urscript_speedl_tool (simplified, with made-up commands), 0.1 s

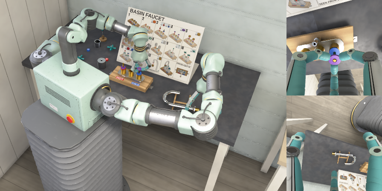R 310 1098 1059, 0 100 0, -80 0 60, 142, tips 0 -82 147, 71 41 147, -71 41 147. L 19 1263 1467, 0 100 0, 99 0 -12, 21, tips 0 20 132, 16 -9 132, -15 -9 132. Base. Camera 2205, 2 71 71, 100 -3 0

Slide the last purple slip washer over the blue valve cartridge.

right: speedl(in_tool([0.000, 0.000, 0.000, 0.00, 0.00, 0.00]), a=5)
right: rq_move(0)
right: set_thumb([0.000, 0.000, 0.000])
right: set_index([0.000, 0.000, 0.000])
right: set_middle([0.000, 0.000, 0.000])
left: speedl(in_tool([0.000, 0.001, 0.077, 0.00, 0.00, 0.00]), a=5)
left: rq_move(243)
left: set_thumb([0.000, 0.000, 0.000])
left: set_index([0.000, 0.000, 0.000])
left: set_middle([0.000, 0.000, 0.000])
set_base([0.000, 0.000, 0.00])
